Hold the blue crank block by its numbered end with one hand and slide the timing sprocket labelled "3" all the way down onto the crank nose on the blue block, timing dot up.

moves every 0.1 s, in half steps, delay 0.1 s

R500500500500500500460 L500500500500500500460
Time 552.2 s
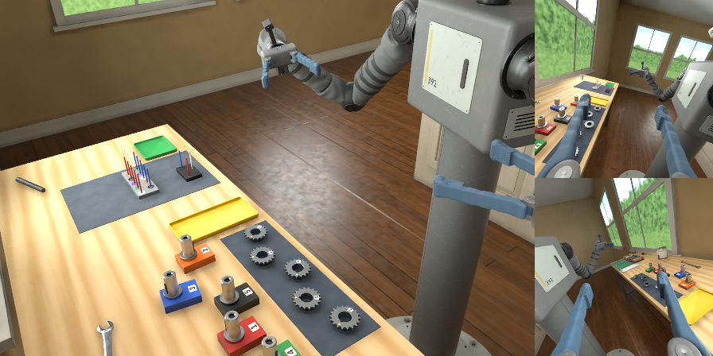C531 R513597537520507402403513481124e566643613 L573589403442507581581493558124e656642391

R498502493502502499460 L498502501498500500460
R492508483504504499460 L493508504499500498460
R481518462509510496500 L483518508495498497500
R468530440514518495500 L474528514491496494460
R459540417520526493500 L460540521486494490500
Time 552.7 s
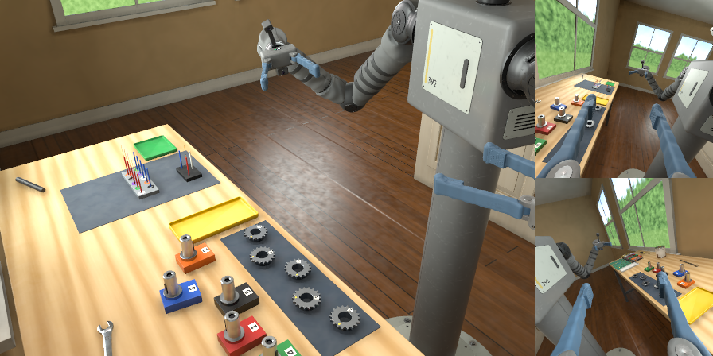C531 R512598534518509402402514484124e565643612 L572590404442508581581493558092e656642391

R451548401523530489500e480516464 L447552528483494487500
R445552391525534490466e472514458 L440560532481494485500
R444554389528536488500e465512452 L435566535480492482500
R444556389527536490500e459508450 L435568537480492482500
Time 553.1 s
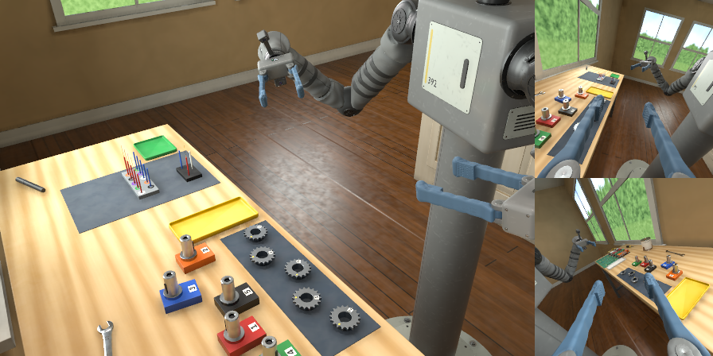C531 R505605519504521402402520500072e562645607 L564597408441519578579492561077e656641390

R444556389529536491500e452504446 L433568537478490482500
R442556388527536490500e445500441 L433568535477490484500
R442554388528536488500e439496433 L433568535477490484500
R443554391528536488500e434492425 L433568535477492484500
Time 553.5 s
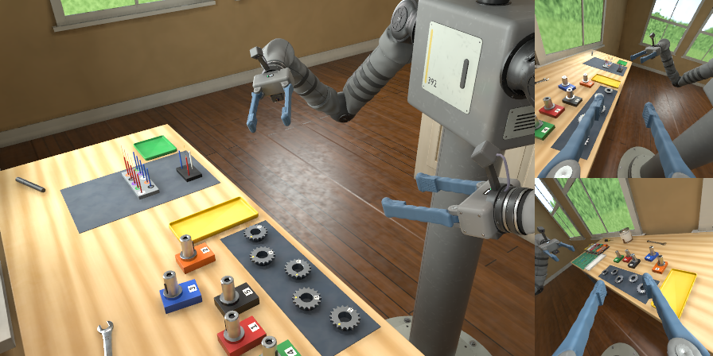C531 R496615500488537408406524522072e554646598 L553609414440534573575492565077e654639387

R443554391530536489500e432488417 L433568535478492482500
R444554389529536491500e423474421 L433568535478492482500
R444554389529536491500e413454430 L433568535477490484500
R444554389529536491500e402432440 L433568535477490484500
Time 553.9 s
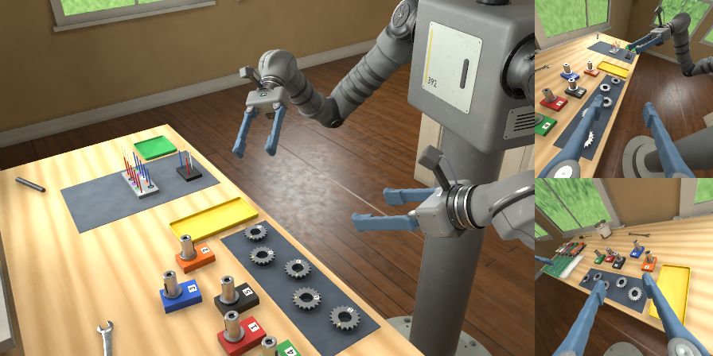C531 R486625479472554420415524546072e540642582 L541621420442550564571493570077e646636381

R446554389529536491500e382394451 L433568535477490484500
R446556389528536488500e371360448 L431568534477490484500
R442556394528536488500e377344431 L431568534477492484500
R441558398528536488500e400354398 L433568535479492484500
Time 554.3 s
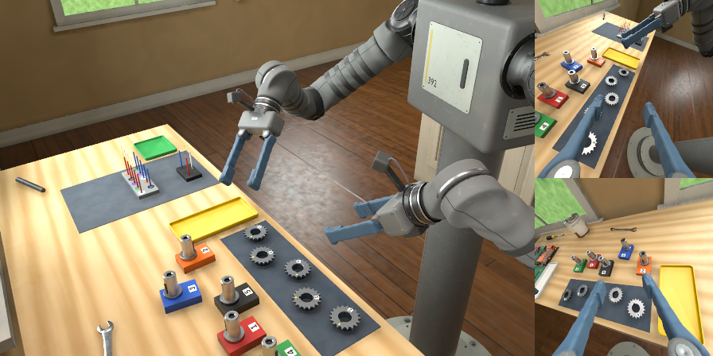C531 R478634460462567437427520565072e520623572 L530633426445563554567495574077e634634378

R441556398529536491500e431376367 L433566535479492484500
R444554397529534491500e456390342 L436566533479490484500
R444554395529534491500e479394323 L436564531479492484500
R446552397527534490500e502396315 L445560529481492487500
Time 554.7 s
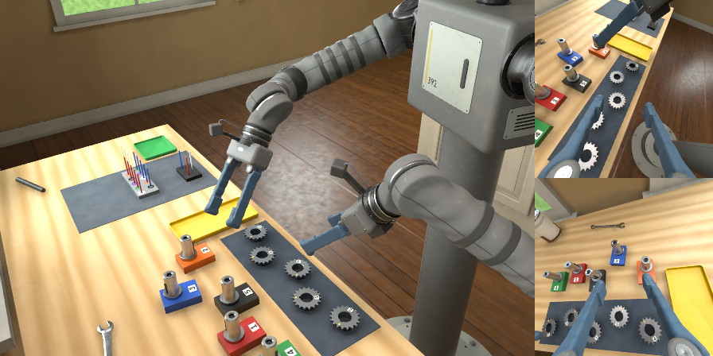C531 R470642445456577454440513579072e512608555 L520642431449573546564497577077e624634378

R450548405525532490500e526406310 L454554525486494490500
R454544420520526493500e546426328 L466546520491496494500
R461542441516520496500e553454359 L475538516495498497500
R470538463e546478400 L482530512e486502507
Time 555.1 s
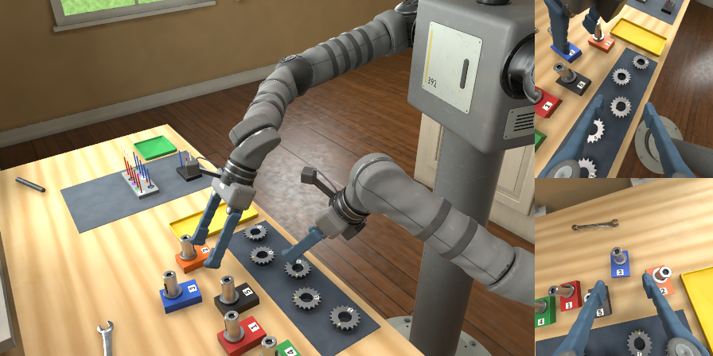C531 R462651428455586475456503590072e515592525 L512652435453580537562499579077e612635381

R480530480e532492440 L490520508e493494496
R488522491e518496471 L495514505e498492493
R493514494e508498485 L498510501
R497510497e503498495
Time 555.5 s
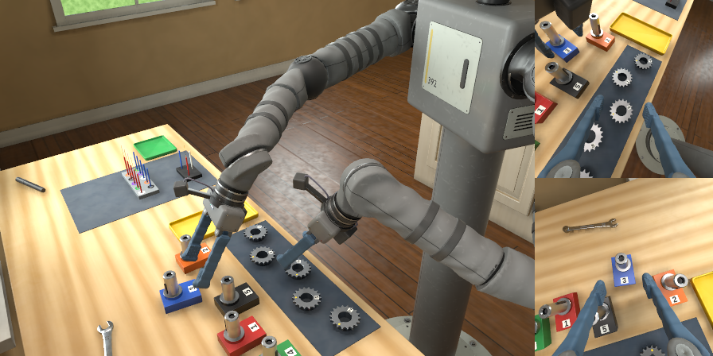C531 R458657424454587480460500592072e521589512 L509656437453581536561500579077e611635381

R498506500 L500506500
R500506500
L500504500
hold
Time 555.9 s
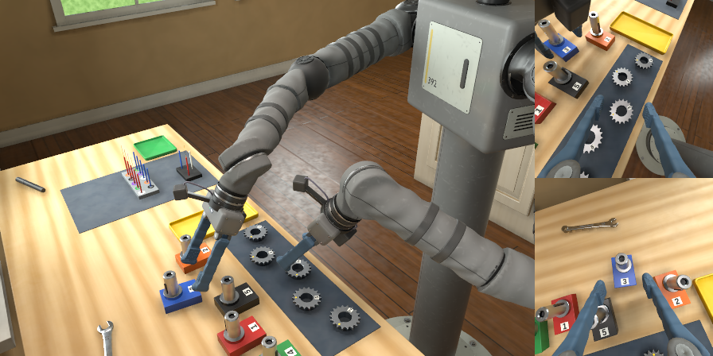C531 R457658423454587480460500592072e522589511 L509657437453581536561500579077e611635381

hold
hold
R494512499500502500500 L500512502
R487524495 L500526502
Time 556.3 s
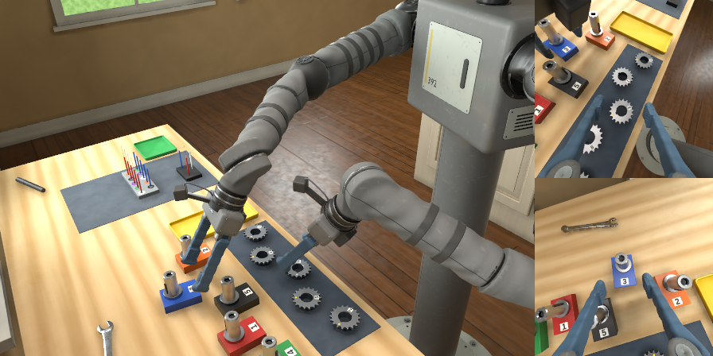C531 R457658423454587480460500592072e522589511 L509657437453581536561500579077e611635381

R485540492 L500542502
R485550494 L500550502
R491548496 L500546502
R496538499 L500536500
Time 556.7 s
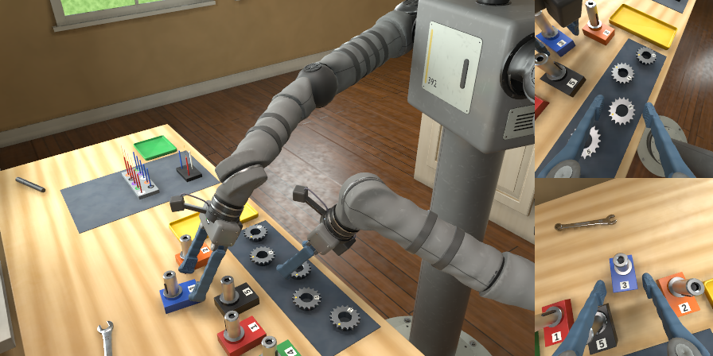C531 R455665422454587481461500592072e526592506 L509664437453581536561500579077e613637383

R498522500 L500520500
L500510500
hold
R500500500500500500460 L500502500500498498460
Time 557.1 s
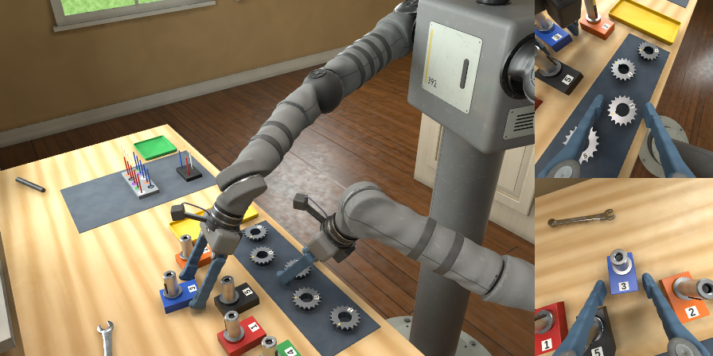C531 R455669422454587480461500592072e529595504 L509667437453581536561500579077e614638384

R500500500500500500460 L500500500500498498460
R500500500500500500460 L500500500500500500460
R500500500500500500460
R500500500500500500460 L500500500500500500460
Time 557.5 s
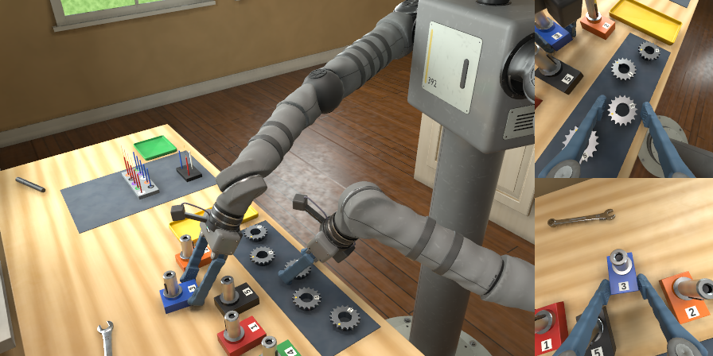C531 R455669422454587480461500592051e529595504 L509668437453581536561500579057e614638384

R500500500500500500490 L500500500500500500490
R500500500500500500490 L500498500500500500490
R502500500500498500490 L500486500500500500490
R502500500500496500500 L499470498
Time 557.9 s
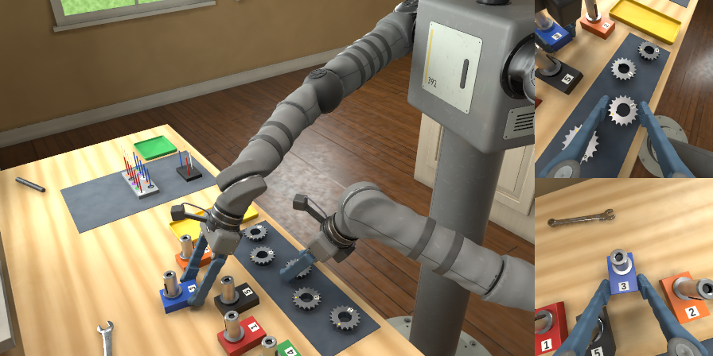C531 R455669422454587480461500592051e529595504 L509668437454581536561500579056e614638384

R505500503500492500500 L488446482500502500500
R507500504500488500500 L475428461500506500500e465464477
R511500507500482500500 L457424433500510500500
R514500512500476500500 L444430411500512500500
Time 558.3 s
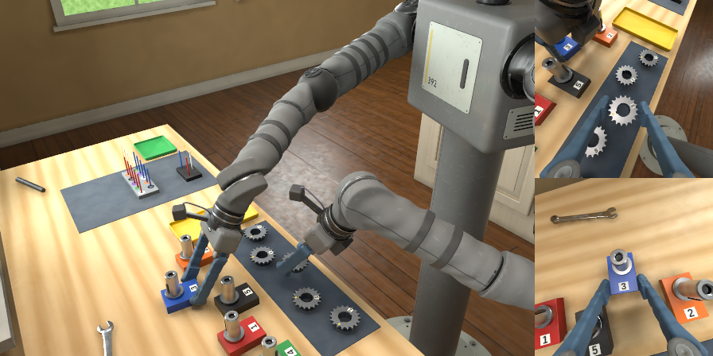C531 R456669423455587478455500589051e525595509 L506657432455581537563500578056e609633380

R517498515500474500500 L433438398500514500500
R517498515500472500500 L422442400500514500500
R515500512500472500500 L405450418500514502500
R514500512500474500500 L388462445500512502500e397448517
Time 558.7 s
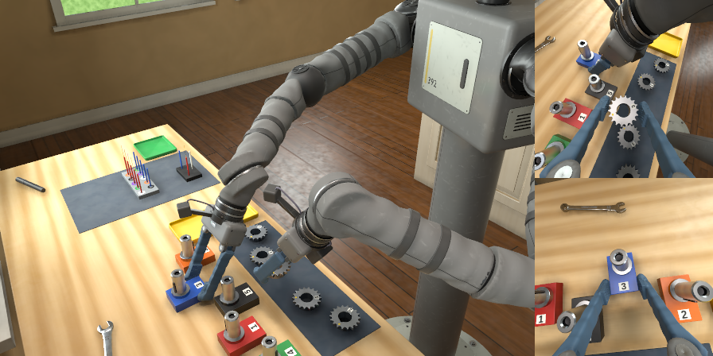C531 R458669425459587472444500583051e520596516 L496649417458581541569499573055e602625376

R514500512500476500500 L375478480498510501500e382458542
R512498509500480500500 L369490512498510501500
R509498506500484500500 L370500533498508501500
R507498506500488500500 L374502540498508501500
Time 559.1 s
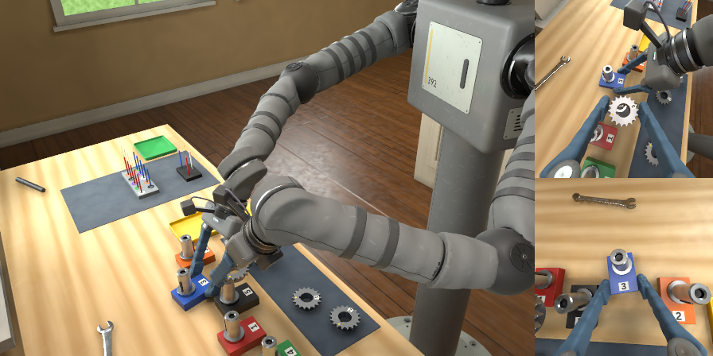C531 R460669426463587467433500575051e517596523 L476645413461581544574499568055e584617381

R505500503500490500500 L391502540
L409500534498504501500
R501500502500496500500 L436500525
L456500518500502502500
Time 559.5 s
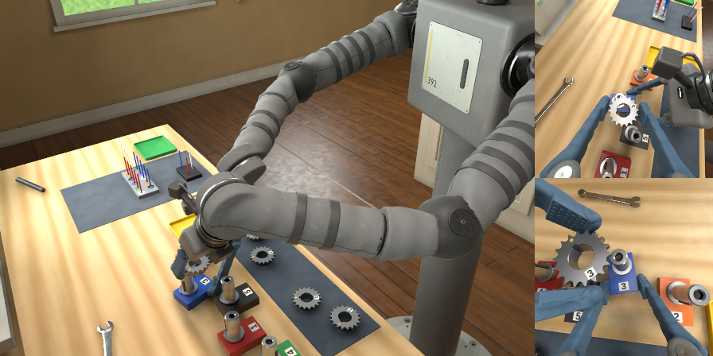C531 R461669427465587465430500571051e516597526 L458645419462581545576499565055e566609392

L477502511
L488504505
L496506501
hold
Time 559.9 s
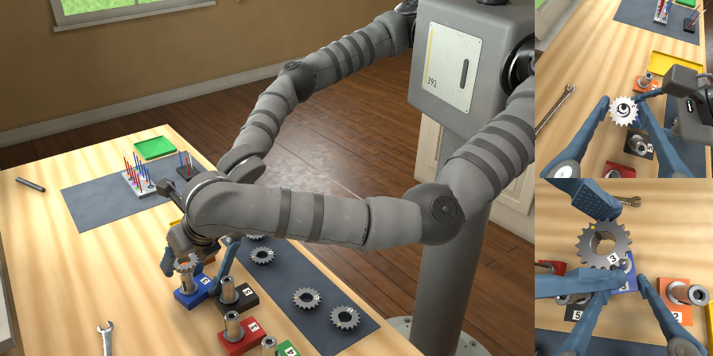C531 R461669427465587465429500571051e516597526 L454646421462581545576500564055e561606397

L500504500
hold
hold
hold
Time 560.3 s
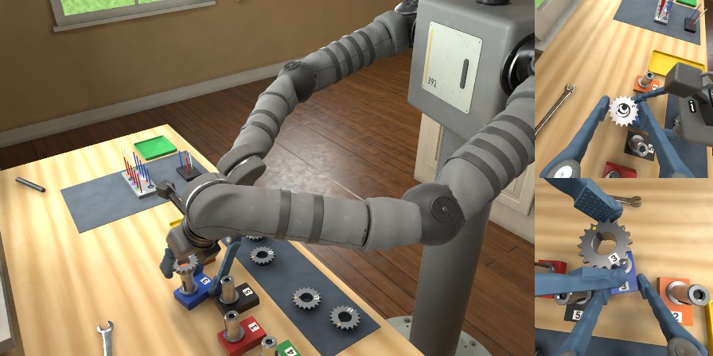C531 R461669427465587465429500571051e516597526 L454647421462581545576500564055e561606397

hold
L499502506
L497506512
L496508516
L497508514
L498506510
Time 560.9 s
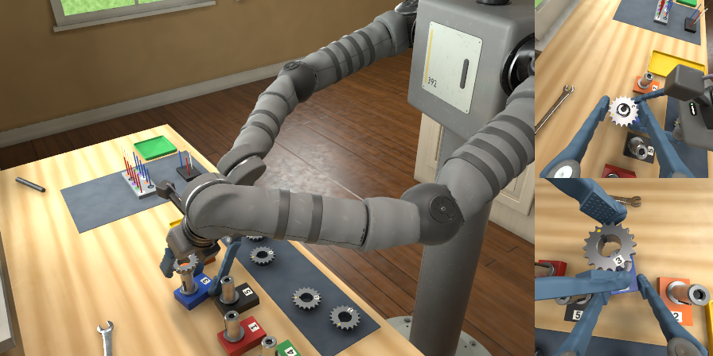C531 R461669427465587465429500571051e516597526 L453647422462581545576500564055e561607398

hold
L500502502
hold
hold
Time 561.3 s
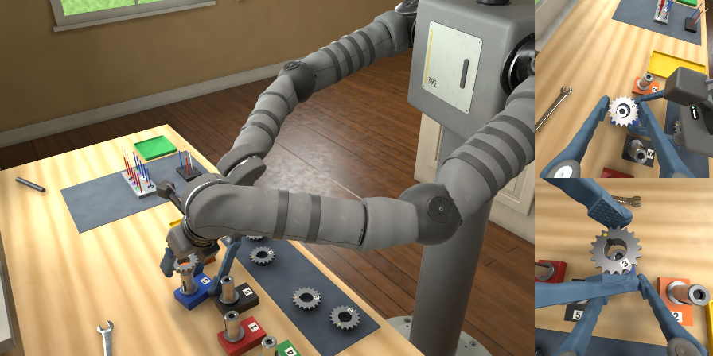C531 R461669427465587465429500571051e516597526 L453648423462581545576500565055e560607398

L500500500
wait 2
L500504500
L500510500498500500500
L500516500
L500518500
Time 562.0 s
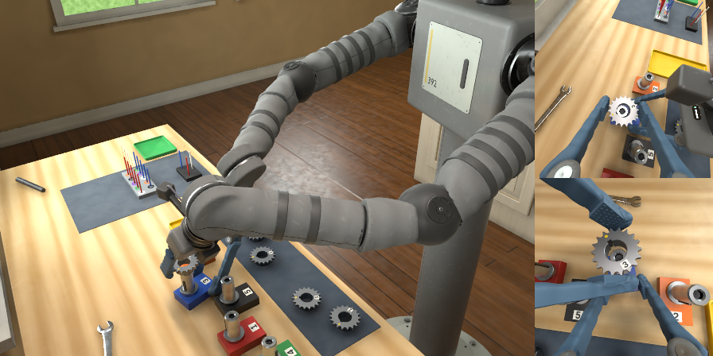C531 R461669427465587465429500571051e515597526 L453649423462581545576500564055e560607399

L500522498
L500524498
L500526500
L500526500
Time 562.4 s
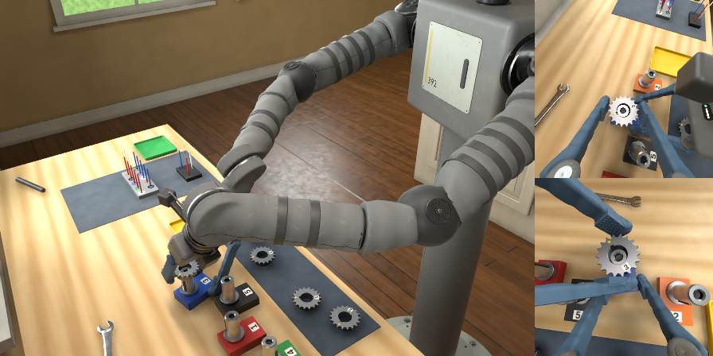C531 R461669427465587465429500571051e516597526 L453653423462581544576500564055e560609399

L500528500e501516513
L500532500
L500534500
L500532500
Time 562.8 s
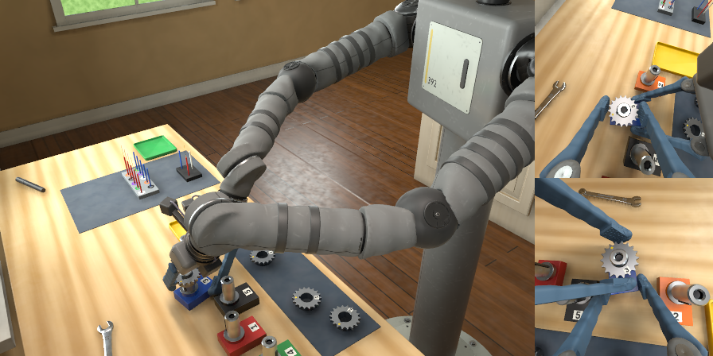C531 R461669427465587465429500571051e516597526 L453659423462581545576500564055e561611401

L500526500
L500518500
hold
hold
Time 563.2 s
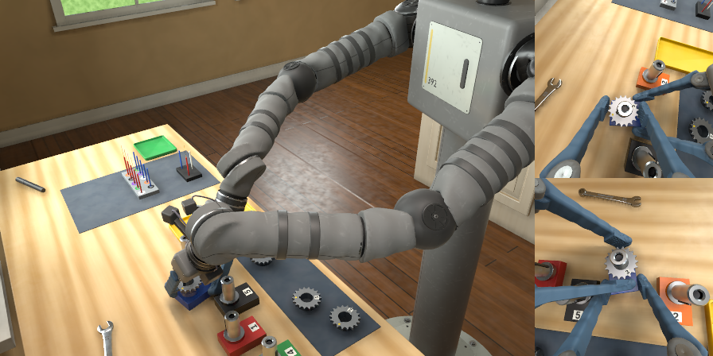C531 R461669427465587465429500571051e516597526 L453662423462581545576500565055e561612402

hold
R500500500500500500513 L500506500500500500510
L500506500500500500508
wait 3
L500502500
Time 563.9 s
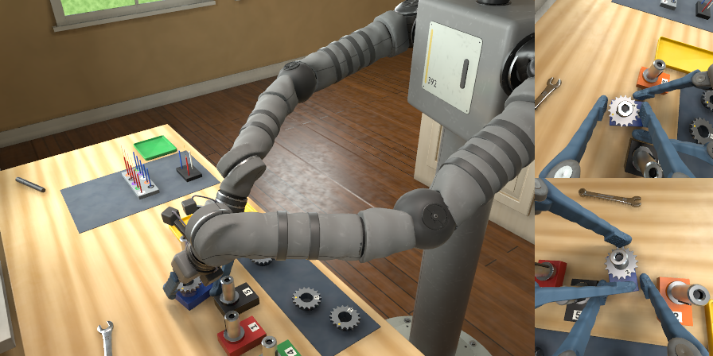C531 R461669427465587465429500571064e516597526 L453663423462581545576500565064e561612402

R503496503 L500494500
R510492509 L500484498
R523484522500500500515 L500466500
R538474537 L500444500
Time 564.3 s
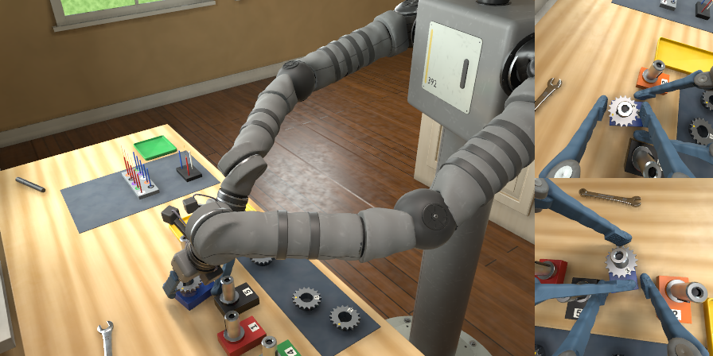C531 R462668428465587465429500571069e515596527 L453661423462581545576500565064e561612402

R555464553 L504428499500500500515
R568454565 L511416497
R572448572 L532418488
R574450573 L562426477
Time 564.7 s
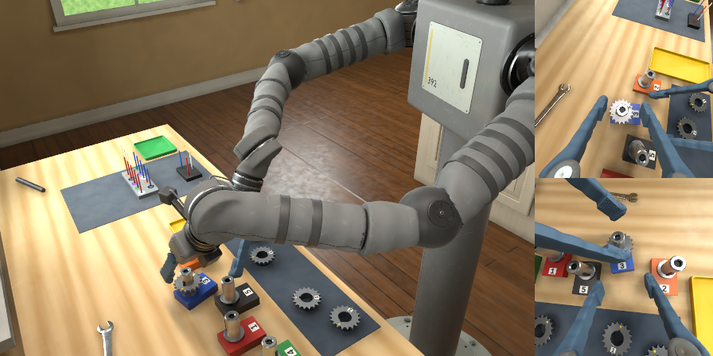C531 R471662437464586464429500571079e510593539 L454650423462581544576500565064e561609399

R566456564 L583436467e563512429
R556462554 L593446466e570516429
R543470542 L586454468e565512440
R529480530 L575462474
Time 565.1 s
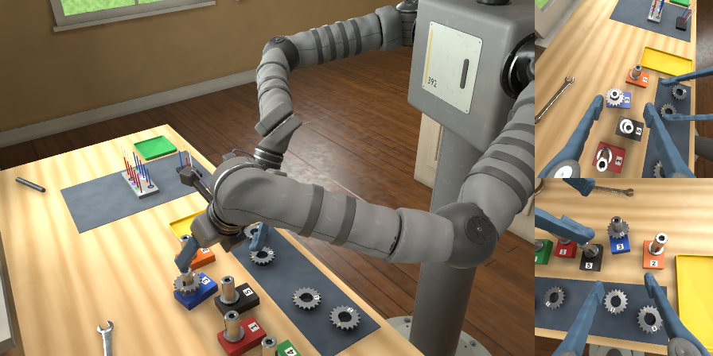C531 R481654447464586464429500571079e507588552 L467639418461581544576501565079e570610388

R518488517 L557472479
L539482485
R503498503 L523488491
L513494497
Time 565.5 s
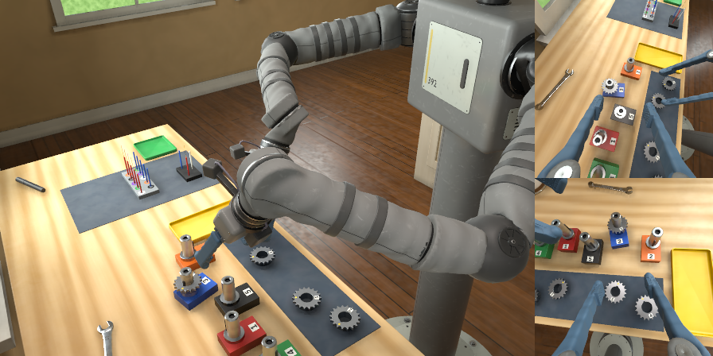C531 R484652450465586464429500571079e506586556 L476634415462581544576501565079e579611381

hold
hold
hold
hold
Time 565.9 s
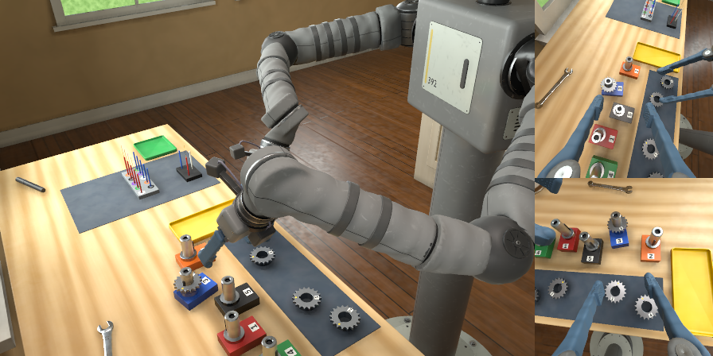C531 R484652450465587465429500571079e506586556 L477634415462581545576500565079e580611380

hold
hold
hold
hold
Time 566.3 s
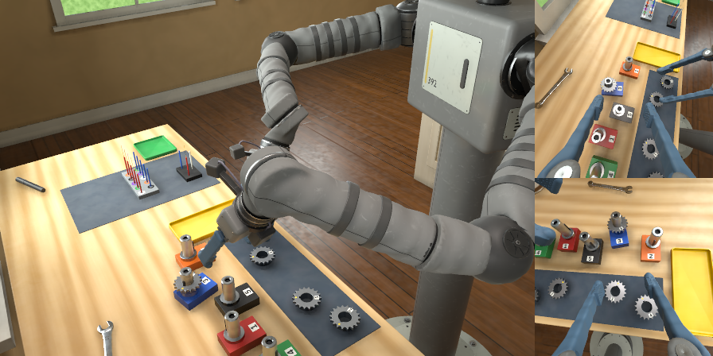C531 R484652450465587465429500571079e506586556 L477634415462581545576500565079e580610380

hold
hold
hold
hold
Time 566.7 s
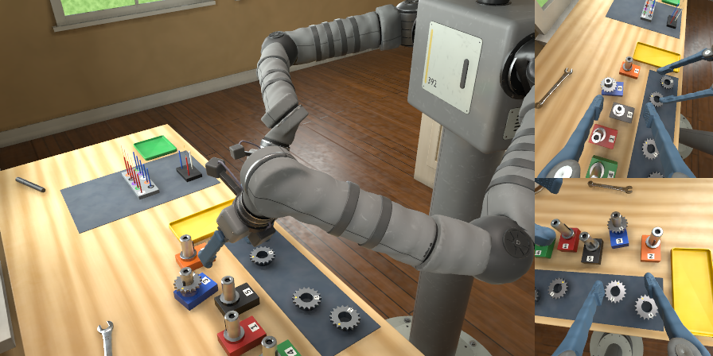C531 R484652450465587465429500571079e506586556 L477634415462581545576500565079e580610380

done
